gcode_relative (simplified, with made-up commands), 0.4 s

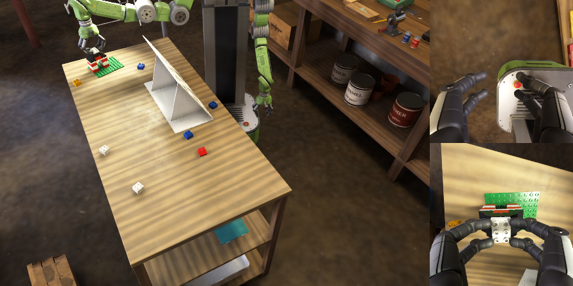R 220 -717 913, 0 0 -100, -62 79 -1, 26, tips 18 -21 130, 18 20 130, -18 21 130, -18 -21 130. L 249 206 442, 0 0 -100, 0 -100 0, 49, tips 18 33 146, 18 -33 146, -18 -33 146, -18 33 146. Base. Camera 1816 -148 1865, -68 2 -73, 5 100 -2

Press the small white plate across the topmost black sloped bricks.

T1 G91 G1 X-0.5 Y0.8 Z-12.2 A0.0 B0.0 C0.0 S11.0
T2 G91 G1 X-0.1 Y0.3 Z-0.1 A0.0 B0.0 C0.0 S49.8
